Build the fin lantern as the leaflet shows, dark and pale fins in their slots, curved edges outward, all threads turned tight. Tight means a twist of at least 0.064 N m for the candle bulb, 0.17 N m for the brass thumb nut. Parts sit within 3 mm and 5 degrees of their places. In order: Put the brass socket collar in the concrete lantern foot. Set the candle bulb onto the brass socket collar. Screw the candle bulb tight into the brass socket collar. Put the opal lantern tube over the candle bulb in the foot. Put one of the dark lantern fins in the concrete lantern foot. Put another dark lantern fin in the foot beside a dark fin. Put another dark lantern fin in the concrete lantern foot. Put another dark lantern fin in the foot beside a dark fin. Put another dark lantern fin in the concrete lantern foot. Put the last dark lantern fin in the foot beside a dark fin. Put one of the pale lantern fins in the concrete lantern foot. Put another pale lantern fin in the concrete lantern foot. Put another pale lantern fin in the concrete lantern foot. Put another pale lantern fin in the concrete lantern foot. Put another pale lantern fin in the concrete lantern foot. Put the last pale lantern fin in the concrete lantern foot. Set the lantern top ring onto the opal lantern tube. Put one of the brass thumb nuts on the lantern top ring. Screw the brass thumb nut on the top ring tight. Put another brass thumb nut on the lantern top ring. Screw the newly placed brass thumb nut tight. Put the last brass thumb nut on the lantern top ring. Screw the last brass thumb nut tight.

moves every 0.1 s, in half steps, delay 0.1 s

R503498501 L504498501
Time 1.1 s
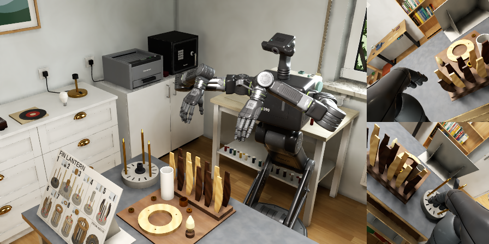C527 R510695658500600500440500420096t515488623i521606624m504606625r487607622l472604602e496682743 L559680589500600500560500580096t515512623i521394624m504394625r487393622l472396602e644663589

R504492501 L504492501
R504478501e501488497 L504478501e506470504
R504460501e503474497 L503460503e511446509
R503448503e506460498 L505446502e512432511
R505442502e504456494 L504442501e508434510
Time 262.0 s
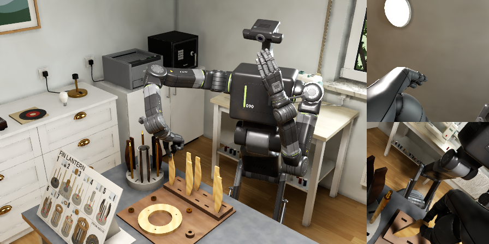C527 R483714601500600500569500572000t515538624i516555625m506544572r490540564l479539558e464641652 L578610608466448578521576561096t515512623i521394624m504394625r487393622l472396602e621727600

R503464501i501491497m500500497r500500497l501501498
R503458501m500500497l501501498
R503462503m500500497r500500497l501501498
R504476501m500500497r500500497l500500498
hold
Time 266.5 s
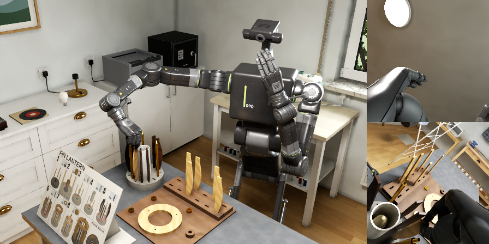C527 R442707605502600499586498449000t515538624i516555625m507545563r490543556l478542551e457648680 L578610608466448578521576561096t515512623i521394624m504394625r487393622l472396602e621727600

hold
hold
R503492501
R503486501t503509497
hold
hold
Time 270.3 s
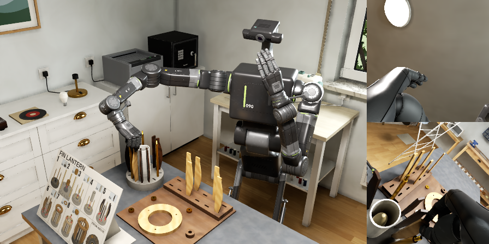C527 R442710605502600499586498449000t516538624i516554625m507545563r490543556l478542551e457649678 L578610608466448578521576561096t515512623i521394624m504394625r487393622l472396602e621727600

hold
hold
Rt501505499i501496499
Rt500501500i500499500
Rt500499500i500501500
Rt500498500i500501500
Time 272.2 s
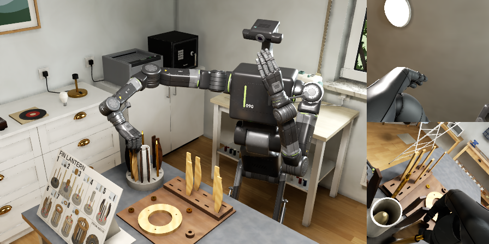C527 R442711605502600499586498449004t515533625i515560626m507544568r490541561l479540555e457650678 L578610608466448578521576561096t515512623i521394624m504394625r487393622l472396602e621727600

R503444501t500499499
R503418501500502500500m500500501
R504408501m500500502r500500502l500500502
R504400499501500502500l500500503
R504404499t500501501i500501500m499501503r500500503e506464492
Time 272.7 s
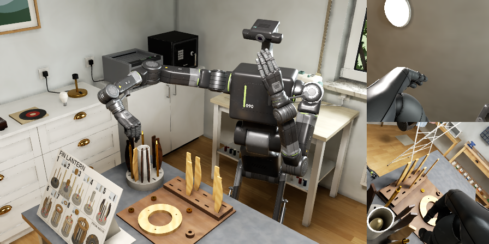C527 R442695605501600499586498449005t515532624i515560626m507544569r490541562l479540556e457646680 L578610608466448578521576561096t515512623i521394624m504394625r487393622l472396602e621727600

R504420501503500501500m500500502
R504442501503500501500m500500502r500500502l500500502
R503468501m500500502
Rr500499502
Rm500500502
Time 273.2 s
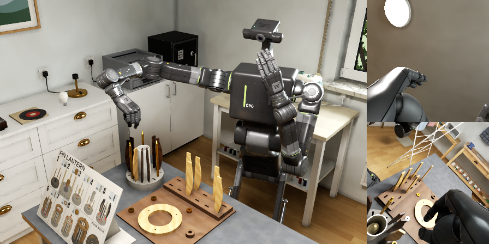C527 R442680605500600500586500449004t515533625i516561626m506544572r490541565l478539559e459640678 L578610608466447578521576561096t515512623i521394624m504394625r487393622l472396602e621727601

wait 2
R504496499
R507496496496500499500
R511496488490498497500
R516498478484498495500
R522496465477498493500
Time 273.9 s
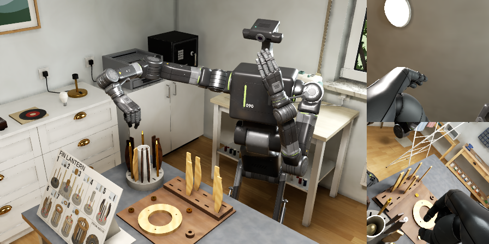C527 R442680604501600497586498449004t515533625i516561626m507544574r490540566l478540559e458640678 L578610608466448578521576561096t515512623i521394624m504394625r487393622l472396602e621727600

R527492457471498491500
R532486451464500487500
R534480444459502485500
R534472440454506482500e498512513
R534464438449508482500
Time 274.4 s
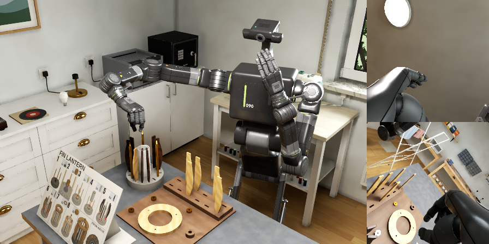C527 R449677591511595471585476453004t515533625i516561626m507544574r490540566l478540559e458644680 L578610608466448578521576561096t515512623i521394624m504394625r487393622l472396602e621727600

R527454438447514480500
R521446438445520477500
R510440444447526474500
R496438451450534473500
R481438458456540471500
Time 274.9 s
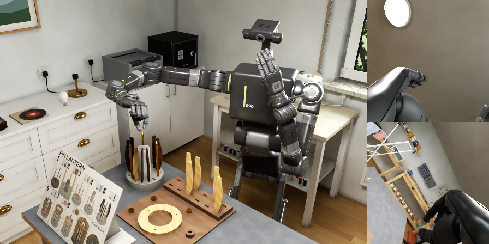C527 R455665574519570431571442461004t515533625i516561626m507544574r490540566l478540559e457649684 L578610608466448578521576561096t515512623i521394624m504394625r487393622l472396602e621727600

R468446469464546470500
R458458476472550469500
R456472481484552465500
R464488483496548463500e502510518
R485500475507542459500e502500506
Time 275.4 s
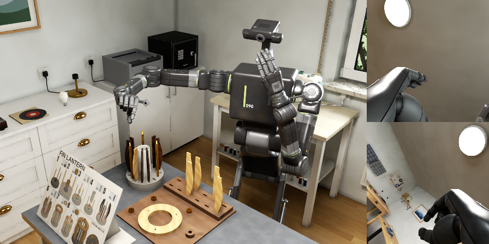C527 R446653565502545411535416459004t515533625i516561626m507544574r490540566l478540559e457654690 L578610608466448578521576561096t515512623i521394624m504394625r487393622l472396602e621727600

R514508466517534456500
R548512454524524454500
R574514451528516452500
R590516454531514454500
R596522467536514458500
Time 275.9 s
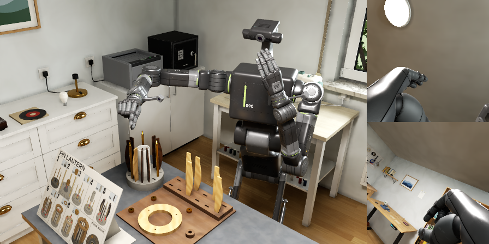C527 R451656556499559419489420441004t515533625i516561626m507544574r490540566l478540559e457652686 L578610608466448578521576561096t515512623i521394624m504394625r487393622l472396602e621727600

R601526480538514464500
R600532495540514469500
R596538509542516475500
R592538521543516479500e508468461
R585536532543516485500e510462463
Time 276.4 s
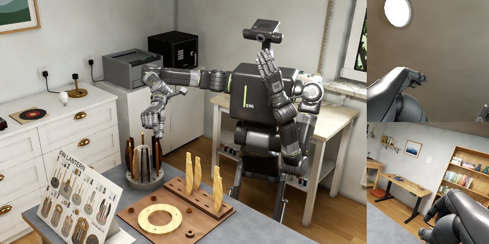C527 R478666553512583445457455422004t515533625i516561626m507544574r490540566l478540559e458645673 L578610608466447578521576561096t515512623i521394624m504394625r487393622l472396602e621727600

R576536542541516490500e512464466
R568534551540518495500e512466468
R557530554538518500500e513468470
R547524556535516503500e516468471
R540520554532514506500
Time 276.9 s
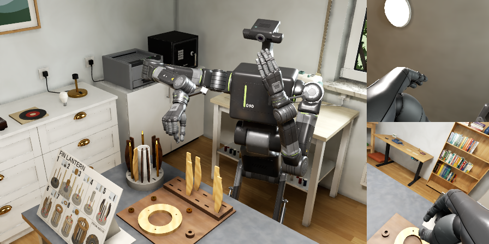C527 R494675565513595472444483419004t515533625i516561626m507544574r490540566l478540559e460638666 L578610608466447578521576561096t515512623i521394624m504394625r487393622l472396602e621727600

R533516552528514507500
R525510548524514509500
R519506542520514510500
R514504535518512509500e512476485
R512502528513508506500e511478490
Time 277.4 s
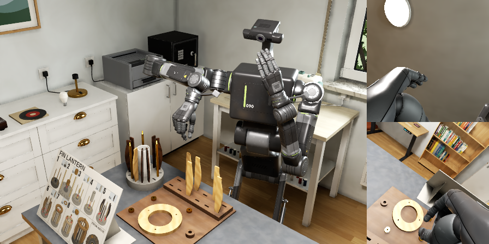C527 R500679578504600493434497425004t515533625i516561626m507544574r490540566l478540559e463632661 L578610608466448578521576561096t515512623i521394624m504394625r487393622l472396602e621727600

R509500520510506505500
R507500514
hold
R503498501501500502500
hold
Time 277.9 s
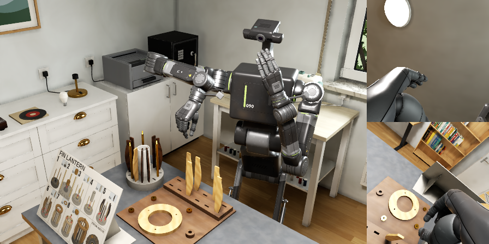C527 R502680583500600500431500428004t515533625i516561626m507544574r490540566l478540559e465629660 L578610608466448578521576561096t515512623i521394624m504394625r487393622l472396602e621727600

hold
R504500501t500499500
R505510502t500498500i500501500
R508544504498500501500i500502500
R510578503497502503500
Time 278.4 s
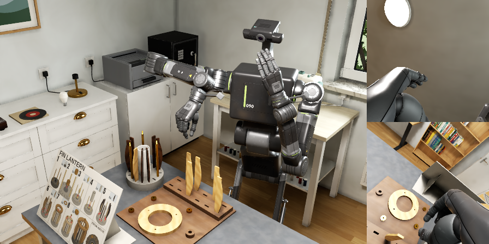C527 R502681583500600500431500428005t515532625i516561626m507544574r490540566l478540559e465629659 L578610608466448578521576561096t515512623i521394624m504394625r487393622l472396602e621727600

R510602503495502504500t500498500
R511602502e497540473
R510586503496500501500e497534480
R507560502e500524483
R503530501
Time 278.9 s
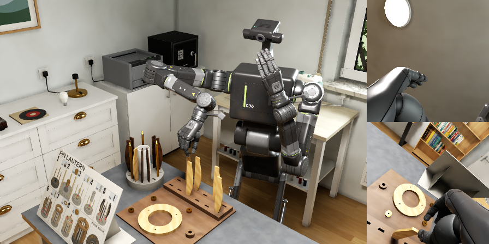C527 R503703584498600497430496429008t515530625i516563626m507544574r490540566l478540559e464638654 L578610608466448578521576561096t515512623i521394624m504394625r487393622l472396602e621727600

R503508501
hold
R503498501
hold
R499506498502500499500
R496518495504498499500
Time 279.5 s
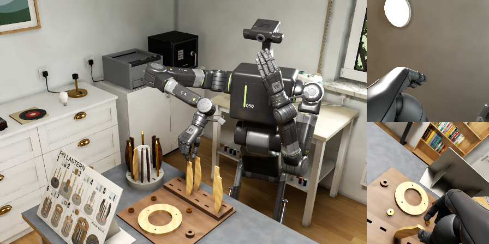C527 R504708584498600497430496429008t515530625i516563626m507544574r490540566l478540559e464640653 L578610608466448578521576561096t515512623i521394624m504394625r487393622l472396602e621727600

R494528496503498497500
R497528497
R500522500
hold
hold
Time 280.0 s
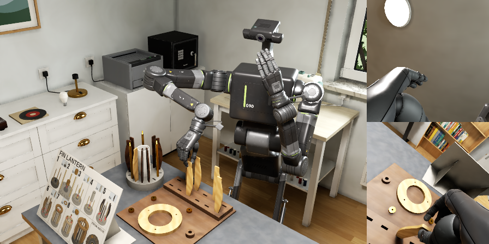C527 R502714583500600498431498428008t515530625i516563626m507544574r490540566l478540559e463643652 L578610608466448578521576561096t515512623i521394624m504394625r487393622l472396602e621727600

hold
Rt500507500i500494500
hold
Ri500494500
Rt500506500i501494500
Rt500506500i501494500
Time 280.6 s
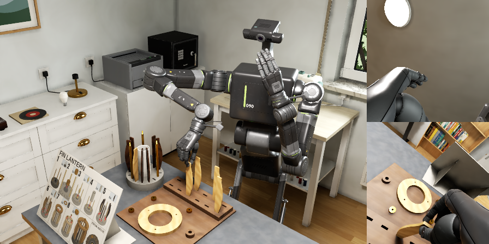C527 R502714583499600498431498428000t515536625i516557626m507544574r490540566l478540559e463644652 L578610608466448578521576561096t515512623i521394624m504394625r487393622l472396602e621727600

Rt500506499i501494499
Ri501494498
Rt501509496i502490496m500500498r500500498l501500498
Rt501511495i502488495m500500497r500500497
Rm500500497l501500497
